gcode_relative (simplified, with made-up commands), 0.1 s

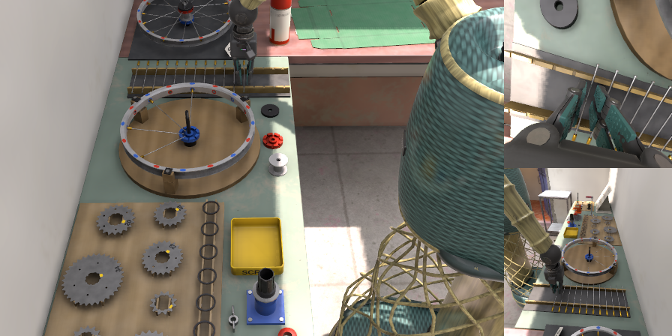R 658 -487 52, 0 0 -100, 98 18 0, 17. Base. Camera 375 949 1130, 12 -69 -72, -98 -18 0

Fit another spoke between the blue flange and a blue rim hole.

G91 G1 X0.6 Y-0.6 Z-3.8
